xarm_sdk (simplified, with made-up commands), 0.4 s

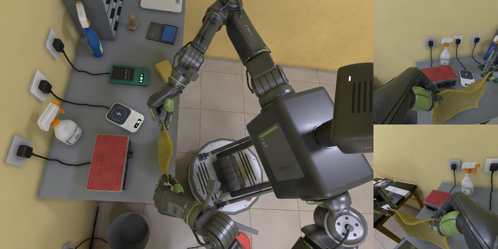R 407 -194 228, 10 74 -66, 99 -14 -1, 0, tips 14 38 125, 17 52 126, 6 45 63, -10 43 56, -22 42 51. L 441 -35 217, -12 -60 -79, -96 28 -7, 0, tips 16 -39 126, 17 -53 126, 6 -45 63, -10 -43 56, -22 -42 51. Camera 471 17 861, -21 -29 -93, -94 31 11
right.set_servo_cartesian([407.4, -194.0, 227.8, -179.5, -48.4, 81.3])
right.set_gripper_position(0)
right.move_thumb(14.4, 38.3, 125.4)
right.move_index(16.5, 52.3, 125.9)
right.move_middle(6.1, 44.9, 62.6)
right.move_ring(-10.4, 43.0, 55.9)
right.move_little(-21.8, 41.8, 50.9)
left.set_servo_cartesian([440.6, -35.2, 217.2, -175.1, -37.6, -109.2])
left.set_gripper_position(0)
left.move_thumb(15.6, -38.7, 125.6)
left.move_index(17.2, -53.3, 126.1)
left.move_middle(6.2, -44.9, 62.5)
left.move_ring(-10.0, -42.6, 55.7)
left.move_little(-21.8, -41.7, 51.0)

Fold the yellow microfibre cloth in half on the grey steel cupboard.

right.set_servo_cartesian([402.7, -190.6, 216.7, -180.0, -49.8, 85.0])
right.move_thumb(16.5, 54.7, 119.9)
right.move_index(19.0, 37.2, 120.6)
right.move_middle(6.1, 44.9, 62.5)
right.move_ring(-10.7, 43.3, 55.6)
right.move_little(-21.4, 41.7, 50.9)
left.set_servo_cartesian([438.3, -31.4, 214.1, -176.2, -35.0, -110.5])
left.move_thumb(16.2, -54.4, 120.4)
left.move_index(18.8, -38.7, 120.8)
left.move_middle(6.3, -44.6, 63.1)
left.move_ring(-10.1, -42.5, 55.8)
left.move_little(-21.4, -41.5, 51.2)
